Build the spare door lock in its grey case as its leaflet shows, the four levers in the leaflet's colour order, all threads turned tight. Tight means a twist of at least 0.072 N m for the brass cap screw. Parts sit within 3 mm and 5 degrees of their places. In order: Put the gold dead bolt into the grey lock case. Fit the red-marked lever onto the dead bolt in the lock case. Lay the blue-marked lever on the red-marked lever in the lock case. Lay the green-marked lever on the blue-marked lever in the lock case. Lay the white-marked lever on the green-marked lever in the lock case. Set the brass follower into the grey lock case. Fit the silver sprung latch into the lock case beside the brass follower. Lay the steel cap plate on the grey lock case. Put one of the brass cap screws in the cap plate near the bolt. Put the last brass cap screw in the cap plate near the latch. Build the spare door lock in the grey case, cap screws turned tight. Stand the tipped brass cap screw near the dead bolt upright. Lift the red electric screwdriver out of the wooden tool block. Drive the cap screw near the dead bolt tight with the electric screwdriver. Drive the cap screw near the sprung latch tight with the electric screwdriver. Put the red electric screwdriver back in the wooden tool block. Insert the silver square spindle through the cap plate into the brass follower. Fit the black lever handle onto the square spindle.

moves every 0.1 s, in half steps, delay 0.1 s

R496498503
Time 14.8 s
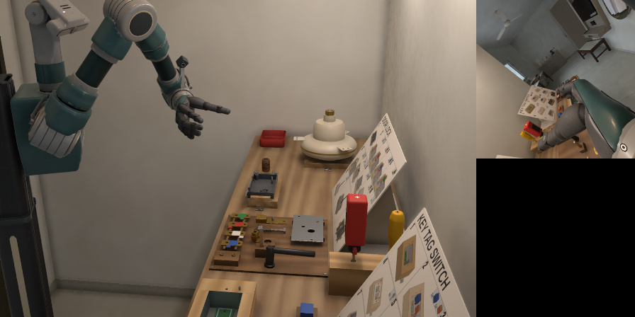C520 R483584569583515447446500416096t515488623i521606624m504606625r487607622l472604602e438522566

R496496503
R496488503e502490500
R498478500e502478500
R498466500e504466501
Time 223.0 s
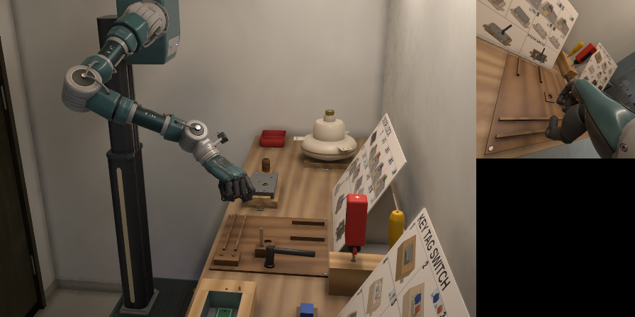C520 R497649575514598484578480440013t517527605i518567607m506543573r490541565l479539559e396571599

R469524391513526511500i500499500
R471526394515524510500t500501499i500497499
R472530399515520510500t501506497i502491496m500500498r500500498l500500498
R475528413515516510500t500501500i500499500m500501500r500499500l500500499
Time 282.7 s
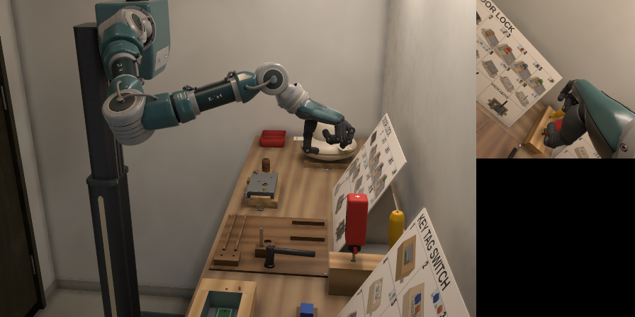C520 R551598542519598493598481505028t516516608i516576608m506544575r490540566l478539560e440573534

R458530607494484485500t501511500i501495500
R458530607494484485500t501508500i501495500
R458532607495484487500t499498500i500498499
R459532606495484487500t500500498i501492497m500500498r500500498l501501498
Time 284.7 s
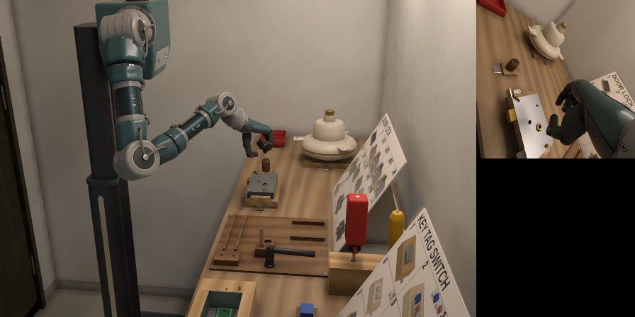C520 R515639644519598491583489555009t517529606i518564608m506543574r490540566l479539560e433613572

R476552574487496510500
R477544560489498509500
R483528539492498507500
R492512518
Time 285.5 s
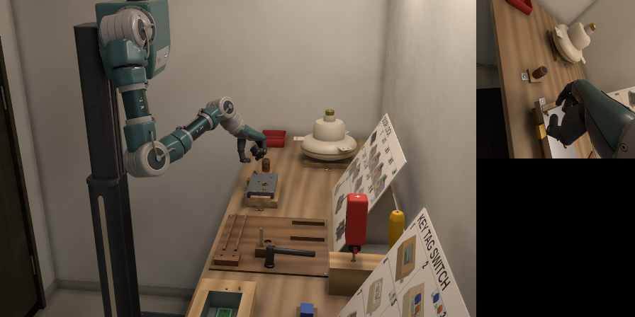C520 R510649658512598483581500558009t517529606i518564608m506543574r490540566l479539560e436618587

hold
R499502503
hold
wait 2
R498502504492500493500
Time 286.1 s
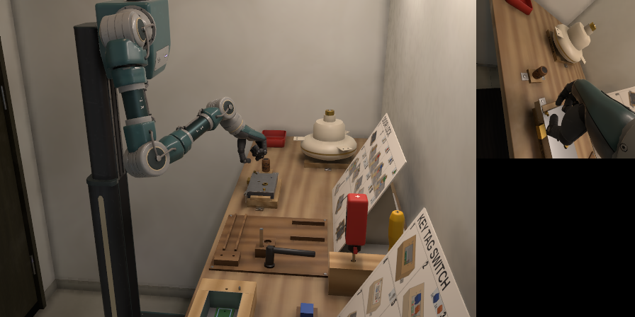C520 R510649658512598483581500558009t517529606i518564608m506543574r490540566l479539560e436618587

R497506506481498488500
R495508507477498483500
R498508508477498483500
R499508505476498486500
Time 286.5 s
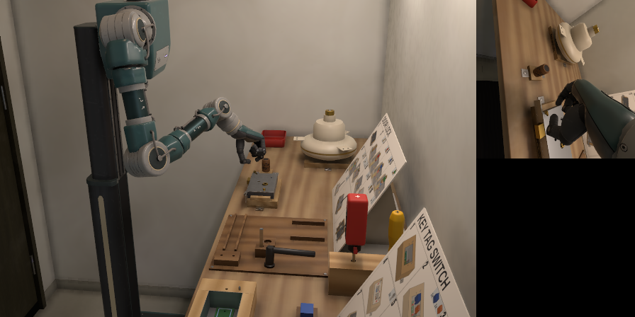C520 R510650659520594472581500559009t517529606i518564608m506543574r490540566l479539560e436619590

R499508505476498486500
R497508506477498483500
R497508506477498483500
R497508506475498484500
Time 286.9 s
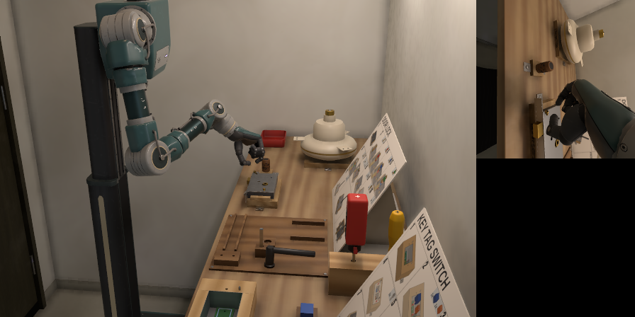C520 R511652659530585457580502560009t517529606i518564608m506543574r490540566l479539560e436620593

R497506506478500485500
R498506504485500490500
hold
hold
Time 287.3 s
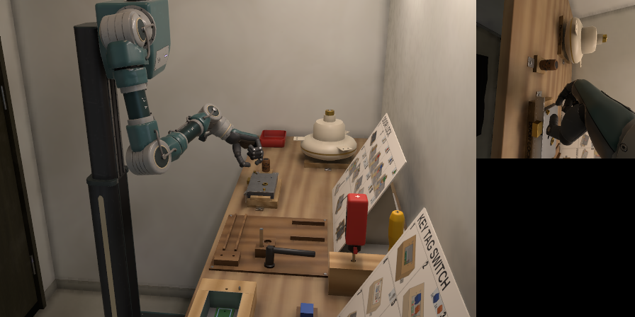C520 R511653659537576447580503560009t517529606i518564608m506543574r490540566l479539560e436620596

R499498503
hold
R498500504496500498500
R498504504487498494500e509500504
R496508505480498489500
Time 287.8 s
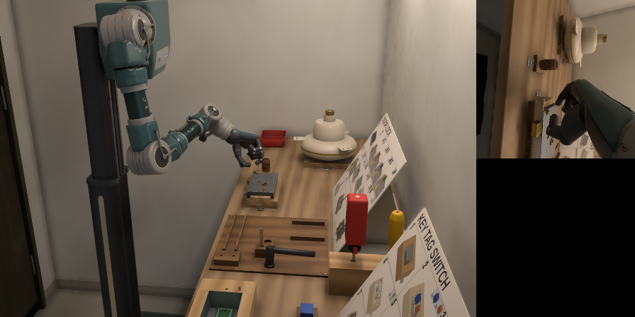C520 R511653659537576446580503560009t517529606i518564608m506543574r490540566l479539560e437620597

R498508504476498486500
R497508502476498486500
R497508502474496487500
R497508502474496487500
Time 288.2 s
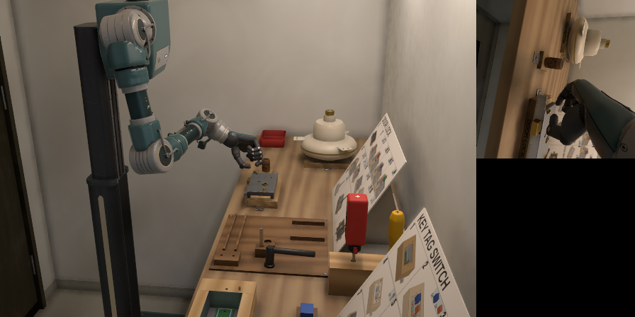C520 R511654659544563436579506560009t517529606i518564608m506543574r490540566l479539560e438620599

R499508503477498488500
R499506503482498489500
hold
hold
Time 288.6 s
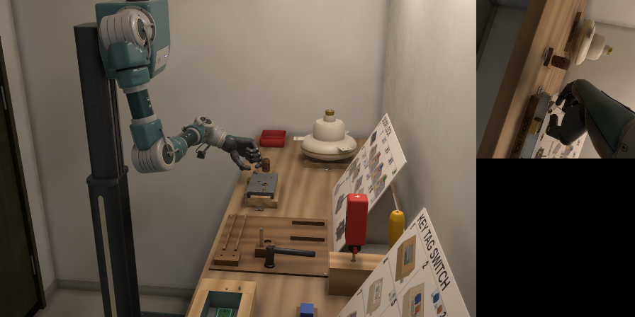C520 R511655658550549428579509561009t517529606i518564608m506543574r490540566l479539560e439621602

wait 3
R498500501
R497500499
hold
R498500501
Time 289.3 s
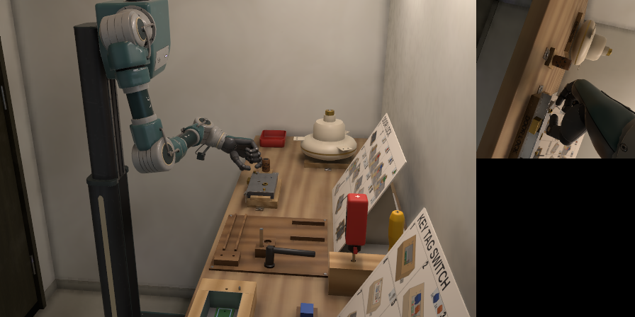C520 R511655658550548428579509561009t517529606i518564608m506543574r490540566l479539560e439621601

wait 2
R500504500497502499500
R502506496
R502508496
R502506496
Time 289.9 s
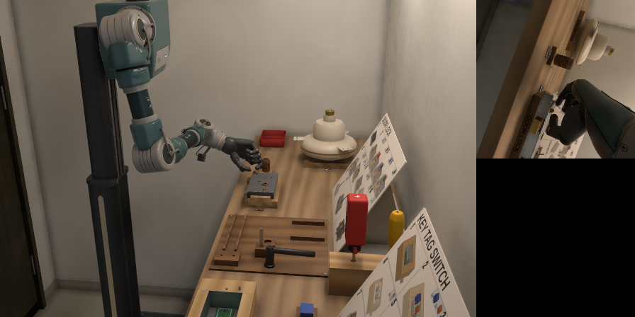C520 R511656657550547427579510560009t517529606i518564608m506543574r490540566l479539560e439621602

R501504497
R501502497
hold
hold
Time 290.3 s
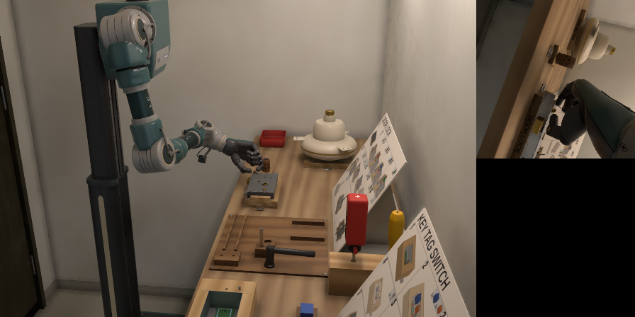C520 R512657657550547427579510560009t517529606i518564608m506543574r490540566l479539560e439620601

hold
Rt500505500i500495500
hold
Ri501495500
Ri501495500
Rt500501500i501495500
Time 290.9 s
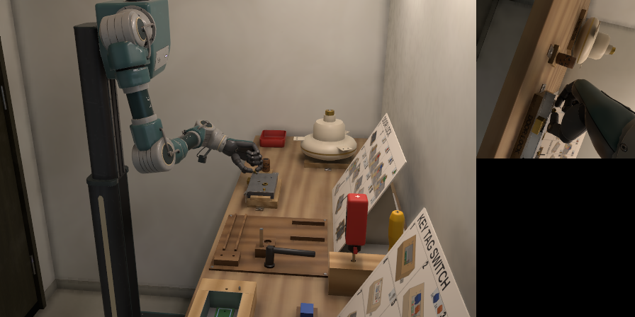C520 R512657657550547427579510560003t517534607i518560608m506543574r490540566l479539560e439620601

Rt500501500i500495500
Rt500502500i500495500
Rt500503500i500495500
Rt500499499i500498499
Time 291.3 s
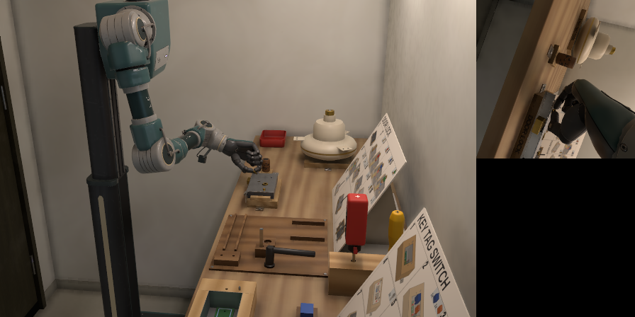C520 R512657657550547427579510560000t517535607i519555608m506543574r490540566l479539560e439620601

Rt501502498i501497498r500500499l500500499
Rt501504496i501495496m500500497r500500497l501500497
Rt501505497i501496497
Rt501506497i501495497m500500497r500500497
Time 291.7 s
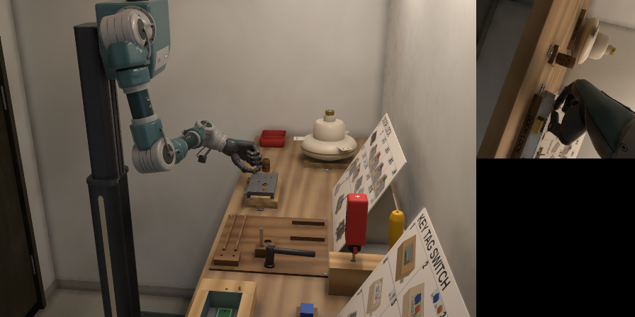C520 R512657657550547427579510560000t517535606i519554608m506543573r490540565l478539559e439620601

Rt500506498m500500497r500500497l501500497
Rm500500497
Rm500500497r500500497
Rm500500497r500501497l500500498
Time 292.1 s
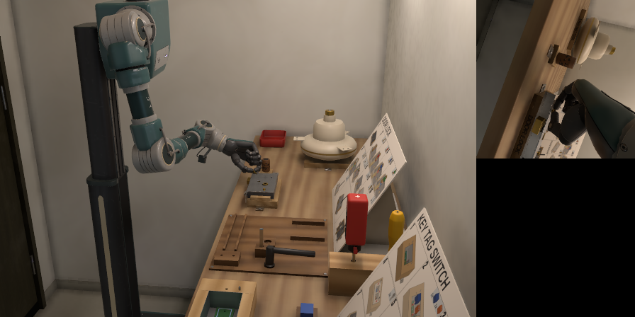C520 R512657657550547427579510560000t517535606i519554608m506544569r490540561l479539555e439620601

hold
R499498503m500500497r500501498l500501498
R499496503
R500494500m500500497r500501498
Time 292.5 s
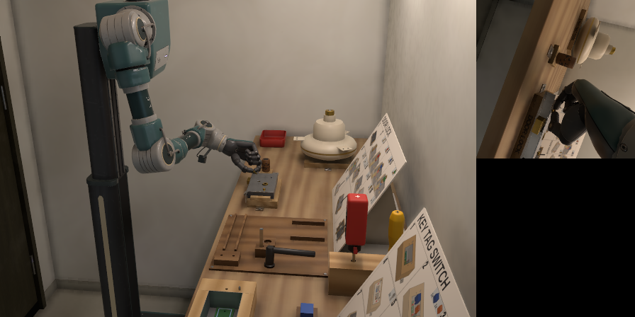C520 R512657657550547427579510560000t517535607i519554608m506544566r490541558l479540553e439620601

R500492500
R501492497m500501498l500501499
R501492497r499501499
R501496497
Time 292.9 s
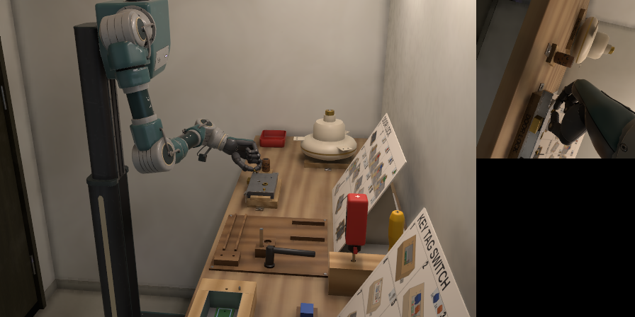C520 R512655656550547427579510560000t517535607i519554608m506544563r490541557l479540552e439620601

hold
hold
hold
R498496501512504505500
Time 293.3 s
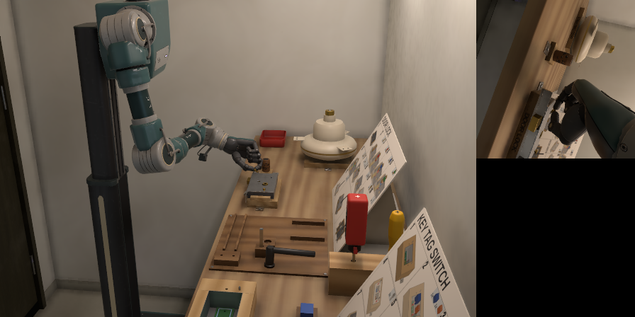C520 R513655656550547427579510560000t517535607i519554608m506545563r490542556l478541551e439620600

R498494501524508509500
R499492503530510513500e497500490
R501492502530510513500
R503490501530510513500
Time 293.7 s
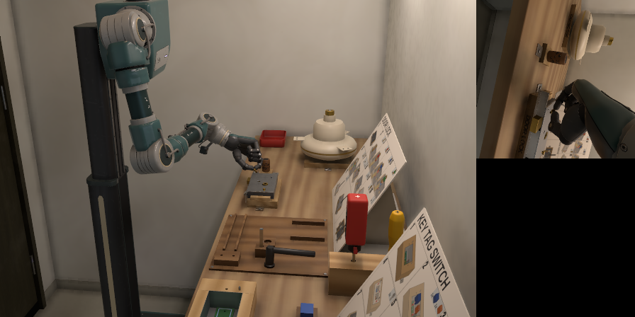C520 R512654656543561433582506557000t517535607i519554608m506545563r490542556l478541551e438620599

R500492500530510513500
R500494500529510514500
R499496498529510514500
R502496499529510514500
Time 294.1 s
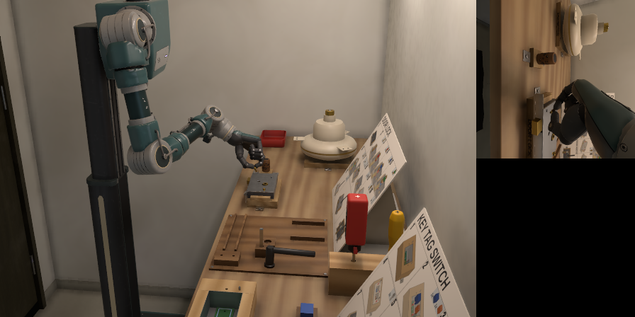C520 R512654656532577445585502552000t517535607i519554608m506545563r490542556l478541551e437620598

R502496499529512514500
R502496499528512516500
R502498499526512517500t502506497i501495498r500501499l500501499
R503498498524514518500
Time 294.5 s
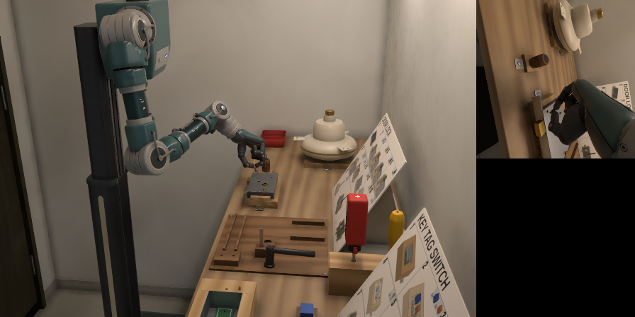C520 R512653656519590460589501545000t517535607i519554608m506545563r490542556l478541551e435621597

R503498498524514518500
R501498497524514518500
R501500497524514518500
R502500496524514518500e502498496
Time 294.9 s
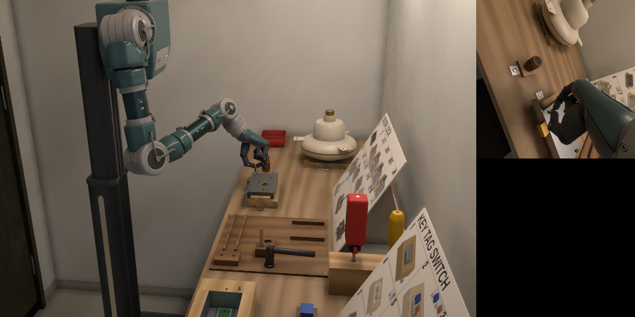C520 R512654656504597475593506537000t518536607i519554609m506545563r490543555l478542551e435621597

R502500496526514517500e513494483
R502502496526514517500e519492473
R502502496526514517500
R502502496524514518500
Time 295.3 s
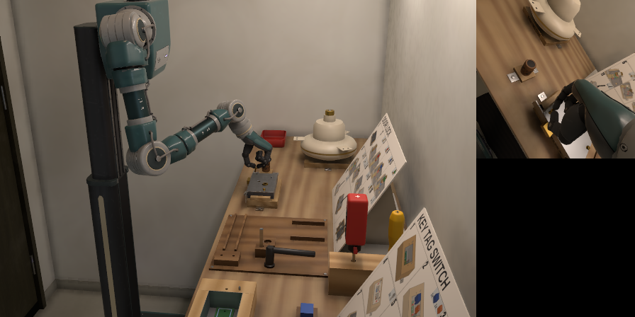C520 R513654656490599494595512529000t518536607i519554609m506545563r490543555l478542551e436620595

R501502497524512518500
R500500500516508512500
hold
hold
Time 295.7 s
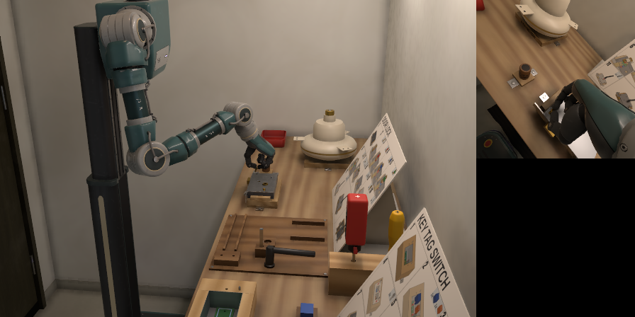C520 R513654655480598509595518524000t518536607i519554609m506545563r490543555l478542551e436620594

hold
R497500502499502491500
R494500501496504481500
R492500502496506477500
R493498504498506476500
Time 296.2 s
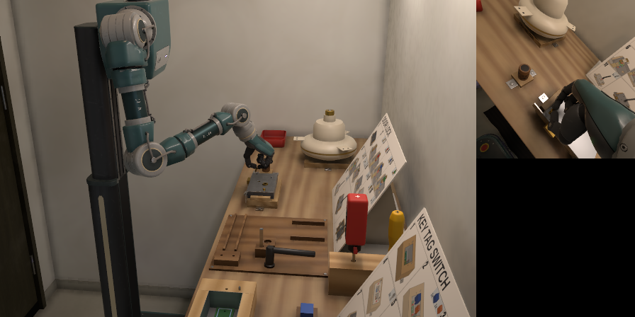C520 R513654655486599508597512523000t518536607i519554609m506545563r490543555l478542551e433620593

R495500503498504476500
R494500501498504476500
R494500501498506476500
R494502501496506477500
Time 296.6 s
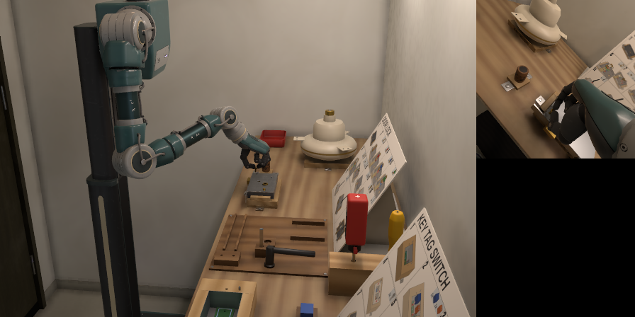C520 R513654655502600507598497519000t518536606i519554609m506545563r490543555l478542551e426621593

R495502503498504485500
hold
hold
hold
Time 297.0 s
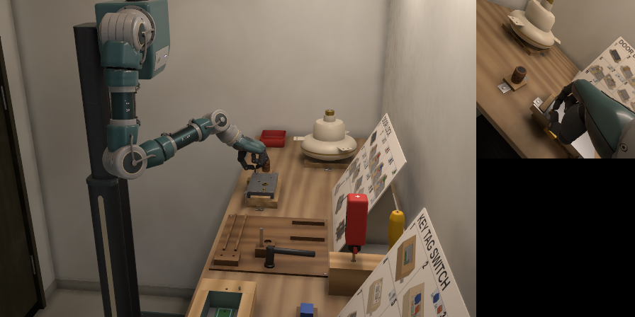C520 R512654655513599505598486516000t518536606i519554609m506545563r490543555l478542551e421621593

hold
R501500502
R503502501
R504504500t500505498i500494496
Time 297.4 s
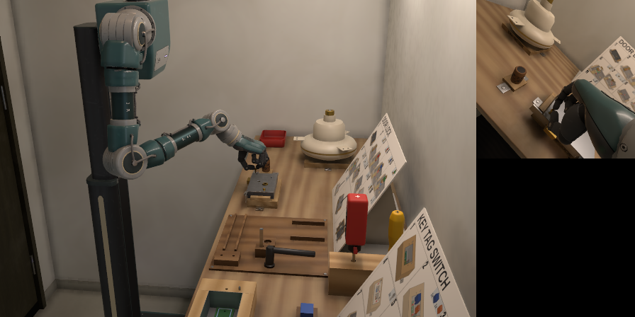C520 R513655655513599505598486516000t518536606i519554609m506545563r490543555l478542551e421621593

R503506498
R502506499
hold
R499502503
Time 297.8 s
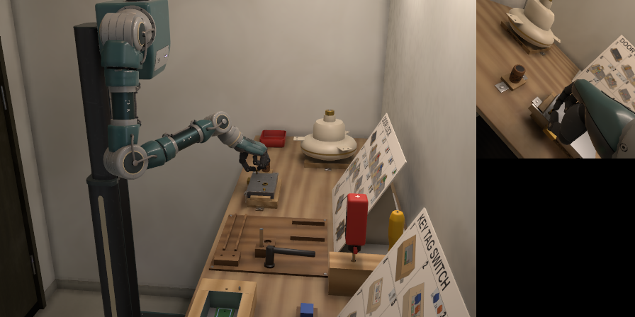C520 R513656655513599505598486516000t518535607i519553609m506545562r490543555l478542551e421621593

R499502503
hold
hold
R499502503
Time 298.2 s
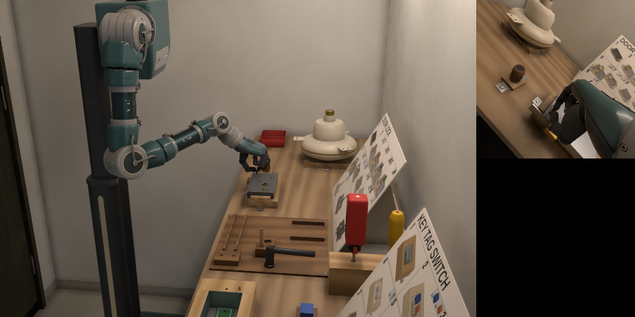C520 R513656655513599505598486516000t518535607i519553609m506545562r490543555l478542551e421621593

R499504503
hold
R498506501
hold
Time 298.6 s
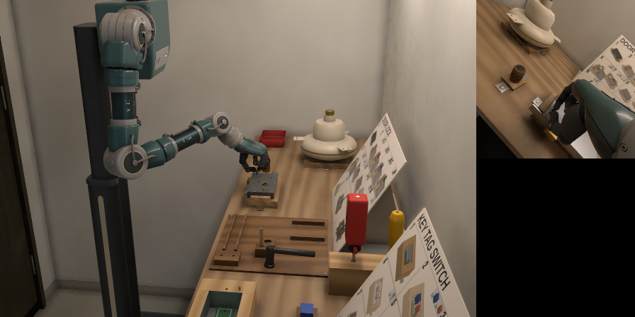C520 R513656655513599505598486516000t518535607i519553608m506545562r490543555l478542551e421621593

R498506501
hold
hold
R498504501
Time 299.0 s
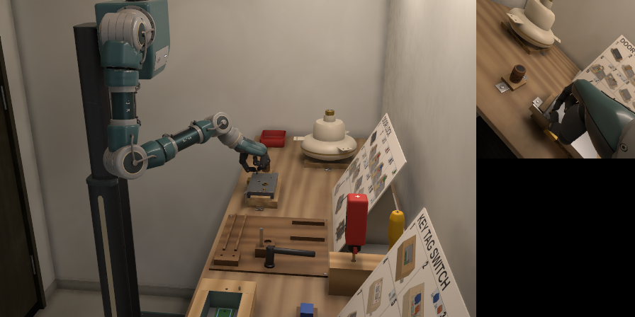C520 R513656655513599506598486516000t518535607i519553608m506545562r490543555l478542551e421621593

R498502501
R498498501
hold
hold
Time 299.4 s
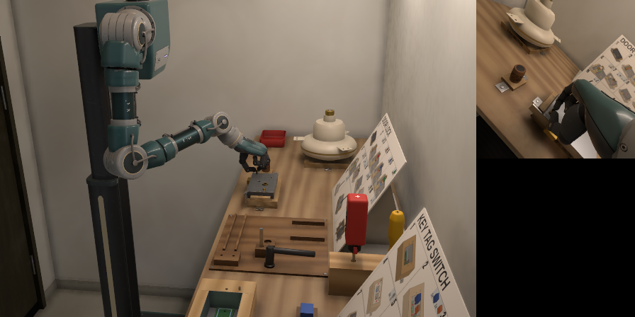C520 R513656655513599505598486516000t518535607i519553608m506545562r490543555l478542551e421621593

R499498503
hold
hold
hold
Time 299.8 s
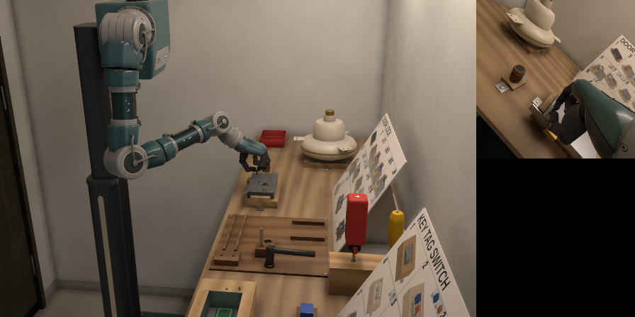C520 R513656655513599505598486516000t518535607i519553608m506545562r490543555l478542551e421621593

hold
hold
R499498503
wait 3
R499502503
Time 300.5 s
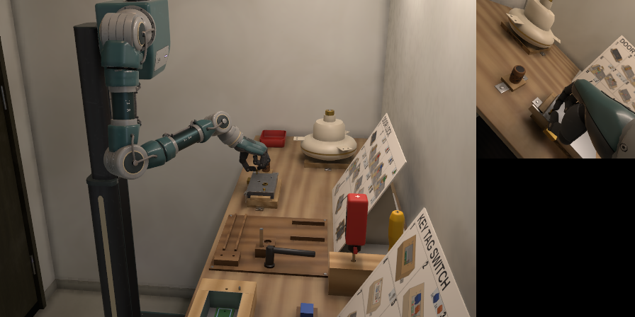C520 R513656655513599505598486516000t518535607i519553608m506545562r490543555l478542551e421621593

R499504503
R498504501
R498504501
R498504501
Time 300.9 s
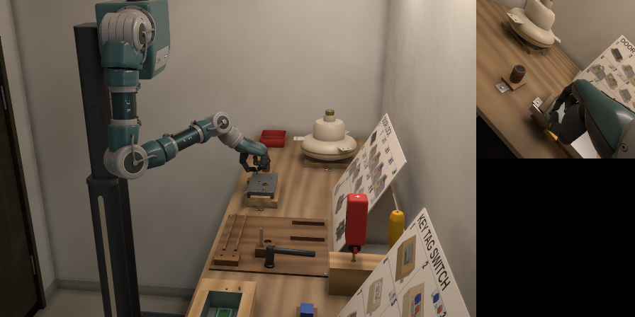C520 R514656655513599505598486516000t518535607i519553608m506545562r490543555l478542551e421621593

R499504503
hold
hold
R498500501
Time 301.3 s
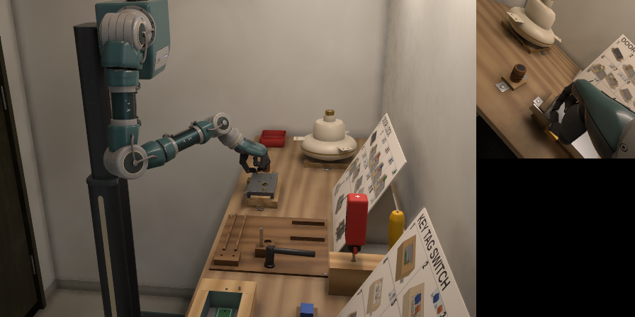C520 R514657655513599505598486516000t518535607i519553608m506545562r490543555l478542551e421621593

hold
hold
hold
hold
R501500502
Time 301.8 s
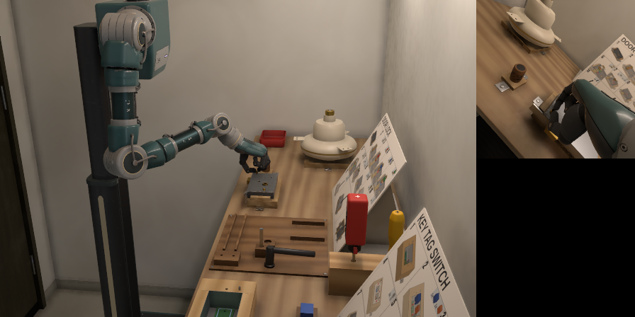C520 R513657655513599505598486516000t518535607i519553608m506545562r490543555l478542551e421621593

R501502502
hold
R498502501
R498504501
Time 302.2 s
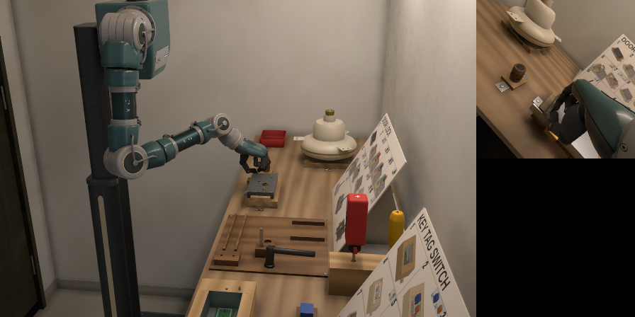C520 R514657655513599505598486516000t518535607i519553608m506545562r490543555l478542551e421621593

hold
R499502503t499506497i501495497
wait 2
R501504502
hold
R501506502
